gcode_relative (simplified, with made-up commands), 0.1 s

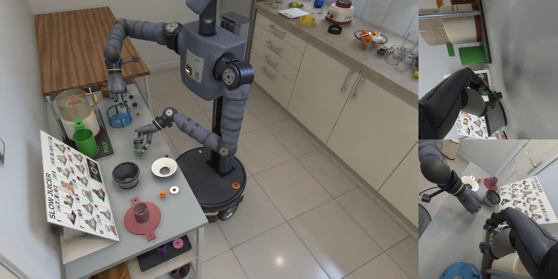R 410 -170 939, 0 0 -100, 42 91 0, 29, tips 15 24 124, 24 69 125, 6 69 125, -10 40 66, -22 39 60. L 452 14 789, 66 49 -57, -61 79 -4, 5, tips 15 -32 124, 16 -58 125, 7 -45 63, -10 -43 56, -22 -42 51. Base. Camera 778 880 1718, -47 -54 -69, -78 63 4

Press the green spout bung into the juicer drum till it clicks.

T1 G91 G1 X0.0 Y0.0 Z0.0 A0.0 B0.0 C0.0 S29.8
T2 G91 G1 X0.0 Y0.0 Z0.0 A0.0 B0.0 C0.0 S0.0
